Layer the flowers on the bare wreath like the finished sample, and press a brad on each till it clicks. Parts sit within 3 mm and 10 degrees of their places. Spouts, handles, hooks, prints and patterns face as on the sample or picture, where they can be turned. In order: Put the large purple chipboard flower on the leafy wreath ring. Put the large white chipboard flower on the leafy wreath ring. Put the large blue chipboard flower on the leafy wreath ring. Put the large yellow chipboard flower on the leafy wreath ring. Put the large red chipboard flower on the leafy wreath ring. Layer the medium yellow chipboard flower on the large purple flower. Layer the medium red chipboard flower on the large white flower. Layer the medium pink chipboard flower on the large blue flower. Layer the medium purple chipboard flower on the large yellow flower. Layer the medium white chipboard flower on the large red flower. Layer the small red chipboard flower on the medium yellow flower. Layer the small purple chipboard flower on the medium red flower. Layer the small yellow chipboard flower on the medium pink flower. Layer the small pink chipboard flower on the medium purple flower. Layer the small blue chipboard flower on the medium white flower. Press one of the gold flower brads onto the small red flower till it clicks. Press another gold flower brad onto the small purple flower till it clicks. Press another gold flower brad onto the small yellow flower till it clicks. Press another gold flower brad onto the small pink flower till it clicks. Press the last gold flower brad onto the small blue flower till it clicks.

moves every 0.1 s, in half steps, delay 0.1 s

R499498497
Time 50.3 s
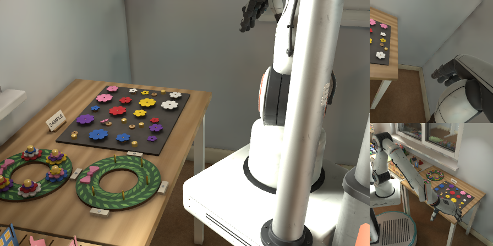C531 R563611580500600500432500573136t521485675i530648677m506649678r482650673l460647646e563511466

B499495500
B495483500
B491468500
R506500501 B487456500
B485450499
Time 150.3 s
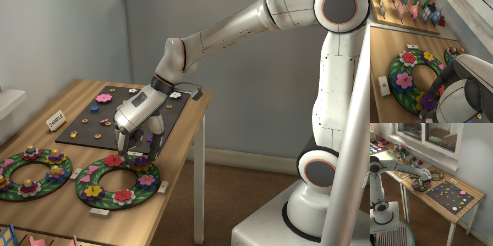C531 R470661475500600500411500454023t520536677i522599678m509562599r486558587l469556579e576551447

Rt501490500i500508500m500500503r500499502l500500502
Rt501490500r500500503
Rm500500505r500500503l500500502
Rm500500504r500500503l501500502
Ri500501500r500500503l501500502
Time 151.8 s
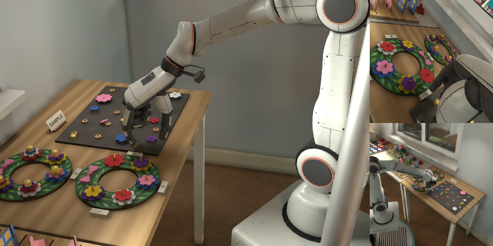C531 R474654494499600499403499474038t521525677i522608678m509562605r486557594l469555585e578551447

R517494582503538499500
R516494579503538499500
R517494582503538499500
R516496583503538499500
R517498582503538499500
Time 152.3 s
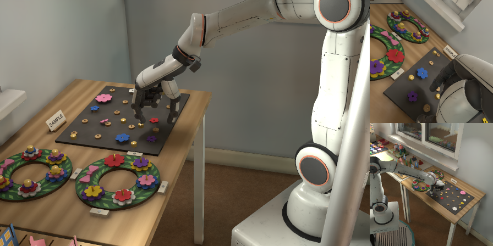C531 R478653517500600499400500509038t521525677i522608678m509562605r486557594l469555585e578551448

R517498582503538499500
R515496581504538500500
R516498579504538500500
R516500579503536499500
R516500583503538499500
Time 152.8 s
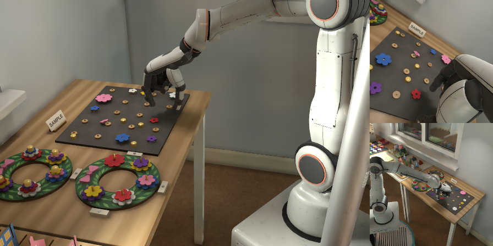C531 R483653539500600499410500544038t521525677i522608678m509562605r486557594l469555585e575551452

R515502581503538499500
R515502581503538499500
R515504581503538499500
R515506578504536500500
R514508575504532500500
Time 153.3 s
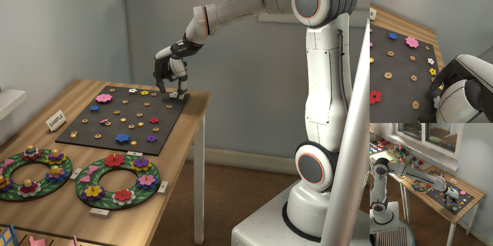C531 R487654561500600498431501572038t521525677i522608678m509562605r486557594l469555585e570553461

R513512565504526498500
R510514547503516499500
R505510524503506499500
R502504508503502499500
hold
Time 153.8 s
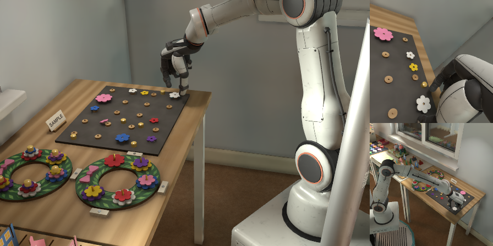C531 R490657574500600499443501582038t521525677i522608678m509562605r486557594l469555585e566555468

hold
hold
R500510500t500506500i500496500
R498522499
R499526497i500496500
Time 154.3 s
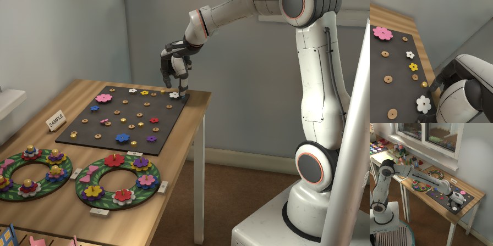C531 R490659574500600500444500583034t521528677i522606678m509562605r486557594l469555585e565555469

R499520497t500505500i500496500
R501512498t500504500i500496500
Rt500504500i499496500m500500501
Rt500505500i499496500
Rt500505500i500495500
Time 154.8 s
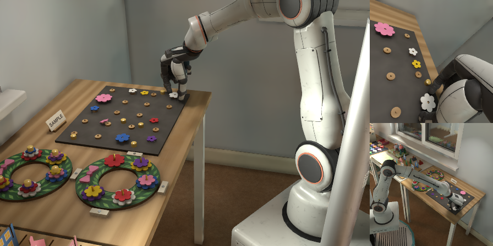C531 R489662574500600500444500583027t521533677i521601678m509562605r486557594l469555585e564556470

Rt500506500i500495500
Rt500506500i500495500
Rt500507499i500495500
R500500500t500508499i500494500
Rt500506498i500497499m500500499
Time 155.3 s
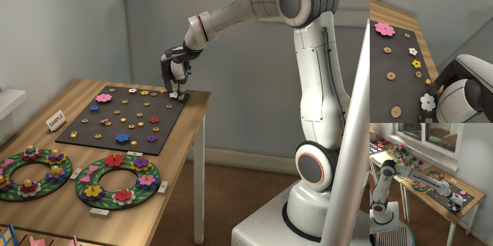C531 R489662574500600499444501583021t521536677i521595678m509562606r486557594l469555585e564556470

Ri501497499m500500497r500501497l501501498
R503498499m500500496r500500496l501501497
R503492499m500500496r500500496l501501496
R501486498i500496499m500500496r500501497l500501497
R500478496
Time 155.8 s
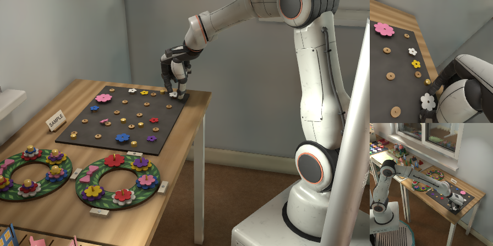C531 R489661574500600500444500583020t521537676i522596678m509562601r486557590l470556581e565556470

R494470483
R486462464
R476464438500498500500t501504500m500500499r499500499l501500499
R469470417500496500500
R465476405500494500500
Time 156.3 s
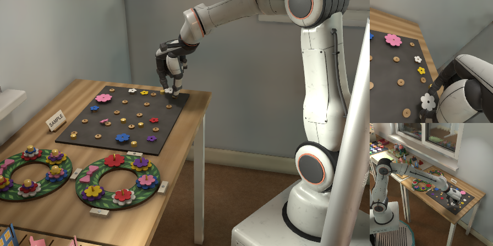C531 R485653564500600500443500582021t521537677i522596678m509562599r486558588l470557580e567554463

R462482402500494500500
R462486399498494499500
R462490399498494499500
R462492399497494501500
R462494399
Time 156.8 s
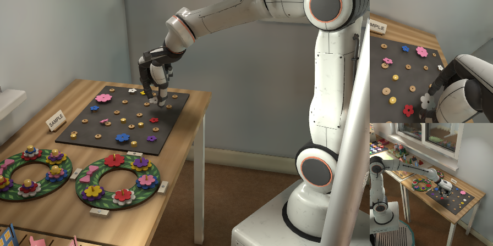C531 R474649537500600501439499579020t522537677i521596678m509562598r486558588l470557579e573551451

R462496399497496501500
R460498398498494499500
R460498398498494499500
R462502399497494501500
R461504401497494501500
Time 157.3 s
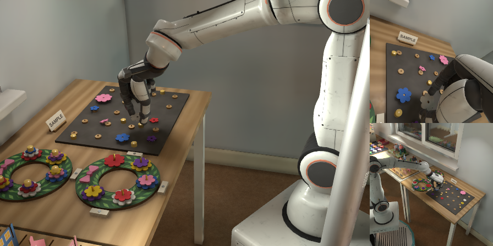C531 R463649510500600501436499577020t522537677i521596678m509562598r486558588l470557579e578551446

R460506402497494501500
R465508410496494500500
R471510423
R480514447497498501500
R488514470
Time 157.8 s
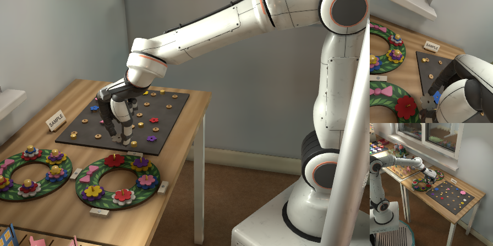C531 R454651486500600501433500574020t522537677i521596678m509562598r486558588l470557579e576551446

R495508488497498501500
R499502497
hold
hold
R501498494
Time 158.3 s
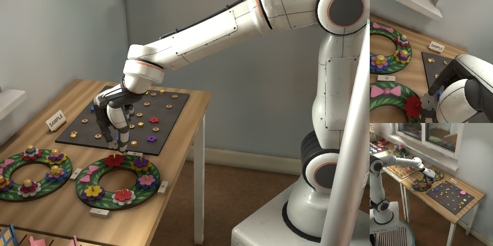C531 R453653484500600500432500573020t522537677i521596678m509562598r486558588l470557579e574551446

R498500487500498500500
R496504486
R496506486500498500500
R499506490
R500508496499498502500
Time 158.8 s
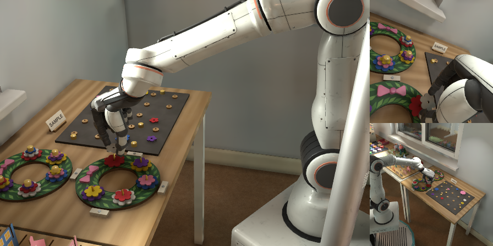C531 R452654480500600500431500572020t522537677i521596678m509562598r486558588l470557579e573551446

R500508500
R502508501
R502510501
R502512501
R502514501
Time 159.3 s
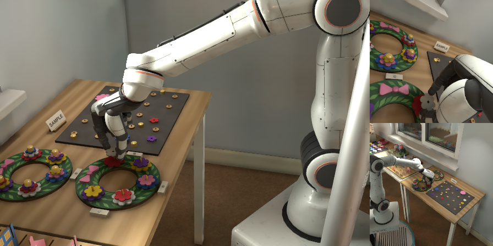C531 R451657480500600500430500572020t522537677i521596678m509562598r486558588l470557579e572551446

R503516499
R503516499t499504499
R502512501
R502506501
R502502501
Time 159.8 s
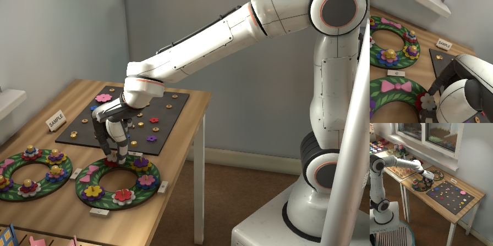C531 R451661480500600500430500572020t521537677i521596678m509562598r486558588l470557579e571551446

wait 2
Rt500503499i500497499
Rt500501500i500499500
R502498501t500499500i500501500
Rt500499500i500501500
Rt500498500i500502500
Rt500497500i500503500
Rt500494500i500506500m500500501r500500501l500500501
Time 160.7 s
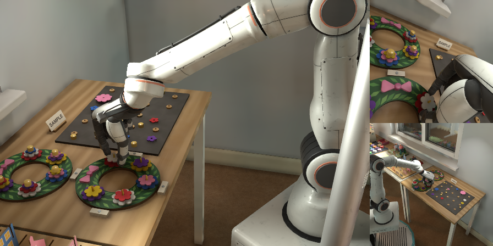C531 R451661480500600500430500572023t521535677i521597678m509562598r486558588l470557579e571551446

Rt501490500i500510500m500500503r500500503l500500502
Rt501492500i500507500m500499504
Ri500504500m499500505r500500503l500500502
Rt500499500m499500504r500500503l500500502
hold
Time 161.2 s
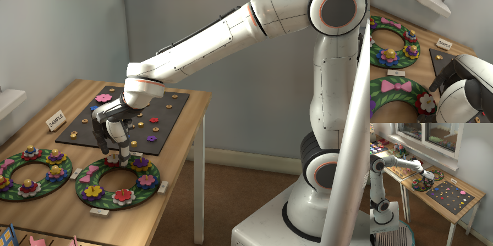C531 R451661480500600500430500572038t521525677i521607678m509561602r486558591l469557581e570551446

R502496501r500499502l501499502
R503492499
R503484499r500500501
R502472501
R502462504
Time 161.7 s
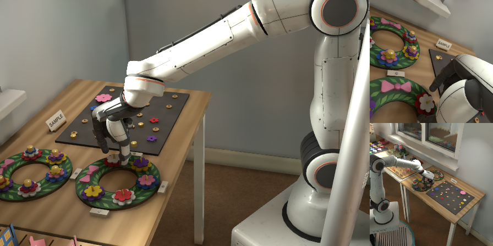C531 R452660480500600500430500572038t521525677i522608678m509561605r486557594l470556584e571551446

R508458514
R510458522
R510468522
R509478517
R507490508
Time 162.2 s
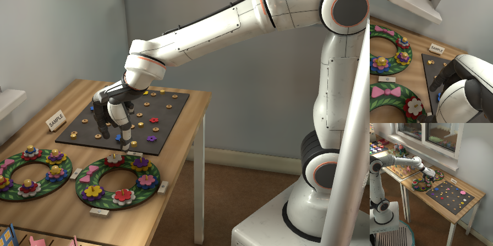C531 R453650484499600500430500572038t521525677i522608678m509561605r486557594l470556584e576551445

hold
hold
hold
Rt500496501i500506501
Rt500483502i499518502
Rt500474501i499532500
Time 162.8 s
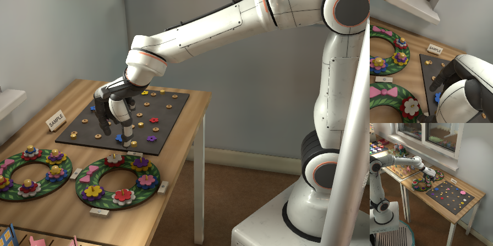C531 R453649485500600500430500572039t521524677i522609678m509561605r486557594l470556584e577551445

R502498501t500467498i500531498
Rt500475496i501520496
Ri501509497
hold
Ri500506498
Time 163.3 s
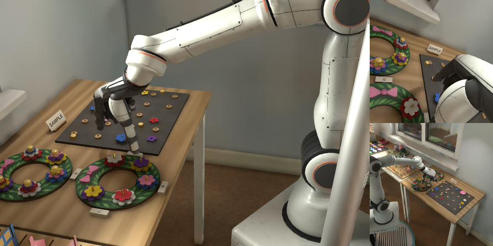C531 R453649485500600500430500572095t521486675i521643678m508561605r486557594l470556584e577551445

Rt500502501i500502500
R502496501t500512502i500496500
R502494504t500518501i500489500
R505490507t500514500i500487500
R507488511t500510500i500489500
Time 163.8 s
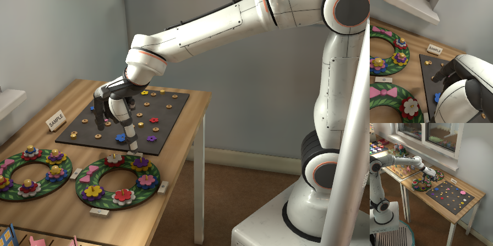C531 R453648485500600500430500572082t521496677i522638678m508561605r486557594l470556584e577551445

R510488519t500510500i500488500
R513490526500502500500t500514500i500488500
R516492532t500512500i500488500
R520492542501504498500t500510499i499488493
R522494550501506498500t500509494i500488487
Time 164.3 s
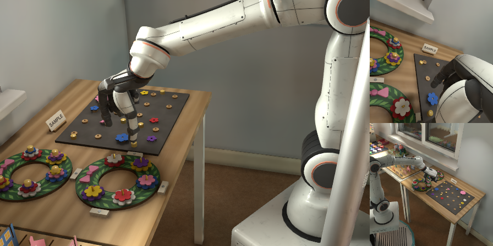C531 R456646491500600500431500572053t521515677i522618678m508561605r486557594l470556584e579551445

R523496555500506500500t500510486i502488480
R526498559502504501500t501508485i503490486
R527502557502506501500t500503492i501497492
R527504557t501505491i500497498
R525508556500506500500i500500499
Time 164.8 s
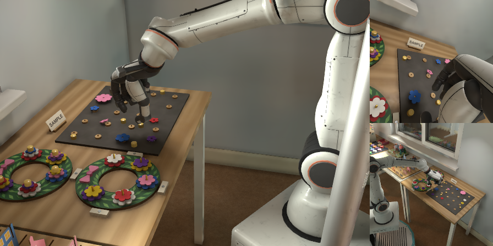C531 R462645505500600500435500576030t522529662i524599657m508561605r486557594l470556584e579551445

R525510556501506498500t501504494i500498499m500500498r500500497l500500498
R525512556503506499500t501502498i500499500m500500501r500500499l500500501
R524516554502506501500t500498502r500500501
R526520555502506501500t500500502i500499500m500500499r500500499l501500500
R524526551503506499500t500502499m500501500r500500501l501500500
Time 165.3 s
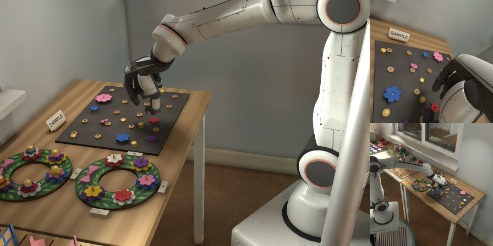C531 R469649521500600499439501579025t523533655i524598656m508561605r486557593l469556584e577551447

R521530547503506499500
R517532538500506500500
R515534530m500500501
R511534520502504501500
R506528513
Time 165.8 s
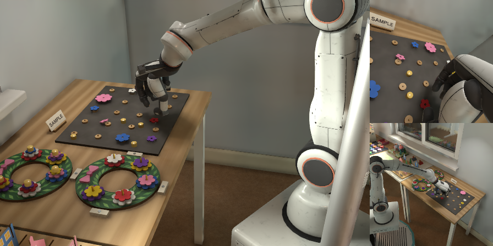C531 R474657532500600499442501582023t523535654i524598656m509562605r486557594l470556584e573551451

R503522506
R502516501
R503508499
hold
hold
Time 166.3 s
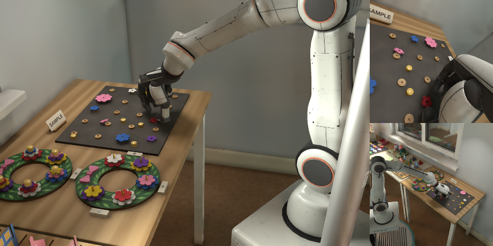C531 R475663534500600500443500582023t523535654i524598656m509562605r486557594l470556584e571552453

R500500500t501501500
R500508500t501505500i500496500
R499516502
R502520501i500496500
R502518501t500502500i500495500
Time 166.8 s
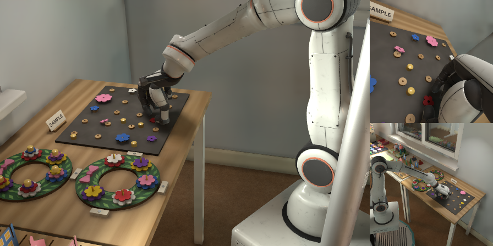C531 R474666534500600500443500582018t524539654i524595656m509562605r486557594l470556584e570552454

hold
Rt500502500i500495500
Rt500502500i501495500
Rt500503500i501495500
Rt500503500i501495500
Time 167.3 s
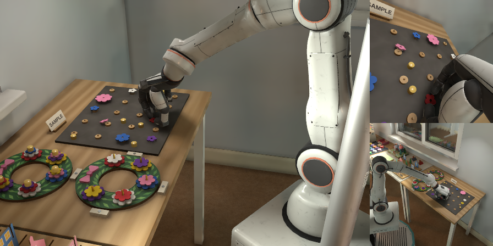C531 R474668534500600500443500582012t524542654i525589657m509562605r486557594l470556584e569552454

Rt500503500i500495500
Rt500499500i500499499
Rt500500499i500499498m500500497r500500497l500500498
Rt500503499i500497498m500500496r500500496l500500496
R501496498i500497500m500500495r500500496
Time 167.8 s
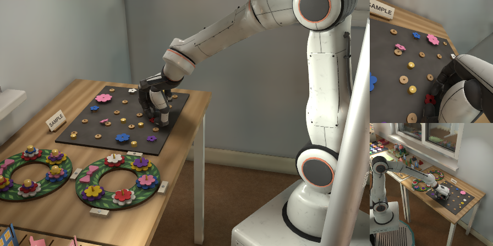C531 R474668534500600500443500582010t524543654i525586656m509562604r486557592l470556583e569552454

R501488498t500503500m500500496r500501496l501501497
R500478496m500500497
R493468480500498500500m500500498l500501498
R486460460500494500500r500501499l500500499
R478460434500488500500
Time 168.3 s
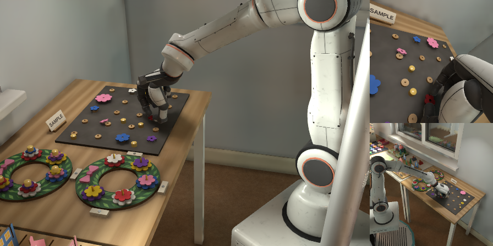C531 R473663531500600500443500582009t524544655i525586657m509562598r486558588l470557579e571552452

R472464412500482500500
R468472400500478500500
R465480397498476499500
R464486395498476499500
R464488395497476501500
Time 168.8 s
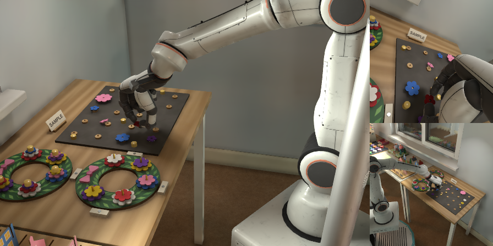C531 R465655507500600501429499570009t524544655i525586657m509562598r486558587l470557579e578551446

R465492394496476500500
R465494394496476500500
R463496393497474501500
R464498395497476501500
R463502393497476501500
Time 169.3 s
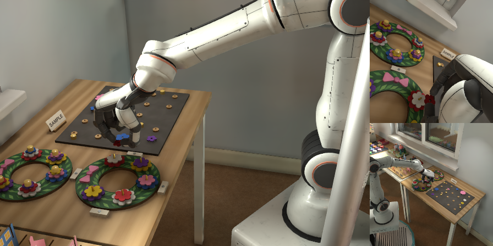C531 R454653478500600502415500552009t524544655i525586657m509562598r486558587l470557579e580551445

R464506398497476501500
R468510405497478501500
R474512418495482501500
R481514441495488501500
R488514465497494501500
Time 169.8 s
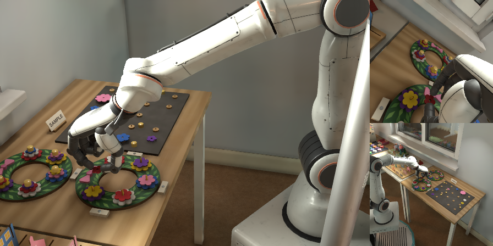C531 R446655453501600501407500536009t524544655i525586657m509562598r486558587l470557579e575551445

R495510485
hold
hold
R502498501
hold
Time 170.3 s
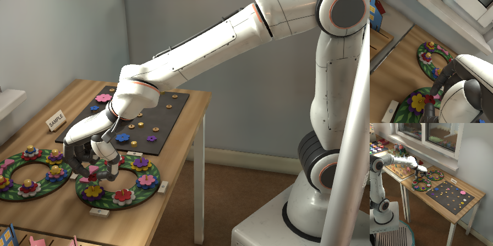C531 R444657450501600500406500534009t524544655i525586657m509562598r486558587l470557579e572551444

R500500493
R496504486
R496506486
R498506492
R501504498
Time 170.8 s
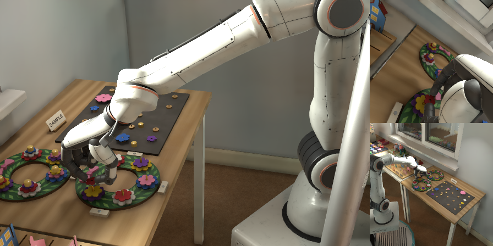C531 R443658448500600500406500534009t524544655i525586657m509562598r486558587l470557579e571551444

R503506499
R502508501
R502512501
R502514501
R502512501
